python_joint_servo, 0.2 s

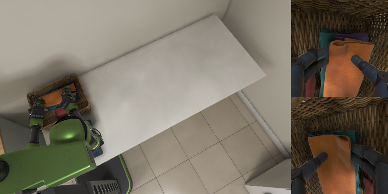R joints -15 4 85 -31 -31 -144, 620 -127 84, 37 -2 -93, -93 5 -37, 44, tips 0 -31 146, 12 30 147, -12 30 147. L joints -19 6 81 -35 -31 -139, 623 88 80, 37 0 -93, 93 2 37, 43, tips 0 31 145, 12 -29 146, -12 -29 146. Torso joints 744. Base. Camera -186 -446 1560, 34 -12 -93, -41 -91 -3
right.servo_j([-0.255, 0.063, 1.476, -0.541, -0.541, -2.520])
right.gripper.move(0.044)
right.move_thumb(0.000, -0.031, 0.146)
right.move_index(0.012, 0.030, 0.147)
right.move_middle(-0.012, 0.030, 0.147)
left.servo_j([-0.331, 0.099, 1.421, -0.613, -0.549, -2.430])
left.gripper.move(0.043)
left.move_thumb(0.000, 0.031, 0.145)
left.move_index(0.012, -0.029, 0.146)
left.move_middle(-0.012, -0.029, 0.146)
torso.move(0.744)
base.move(0.000, 0.000, 0.000)

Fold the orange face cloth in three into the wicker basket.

right.servo_j([-0.255, 0.057, 1.495, -0.529, -0.552, -2.533])
right.gripper.move(0.046)
right.move_thumb(0.000, -0.032, 0.145)
right.move_index(0.012, 0.031, 0.147)
right.move_middle(-0.012, 0.031, 0.146)
left.servo_j([-0.333, 0.092, 1.442, -0.603, -0.563, -2.442])
left.gripper.move(0.046)
left.move_thumb(0.000, 0.032, 0.145)
left.move_index(0.012, -0.031, 0.146)
left.move_middle(-0.012, -0.031, 0.146)
